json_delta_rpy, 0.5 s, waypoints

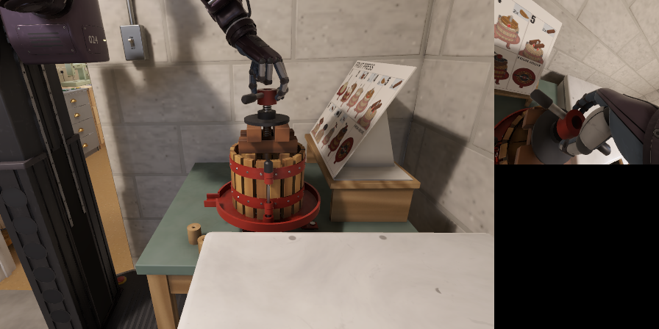R 527 -176 338, 1 1 -100, 76 -65 -1, 51, tips 13 8 104, 20 70 105, 5 71 106, -9 33 54, -18 33 49. Base. Camera 458 -782 423, 3 93 -38, 100 -5 -3

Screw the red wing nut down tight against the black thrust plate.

{"arm": {"position": {"x": -0.3, "y": 0.2, "z": 30.7}, "grip": 0.62, "thumb": {"thumb_x": -0.1, "thumb_y": 0.3, "thumb_z": 0.0}, "index": {"index_x": 0.0, "index_y": 0.1, "index_z": 0.0}, "middle": {"middle_x": 0.0, "middle_y": -0.1, "middle_z": 0.0}, "ring": {"ring_x": 0.0, "ring_y": 0.5, "ring_z": 0.6}, "little": {"little_x": 0.3, "little_y": 0.0, "little_z": 0.0}}, "base": {"forward": -0.2, "left": 0.0, "turn_left": 0.0}}
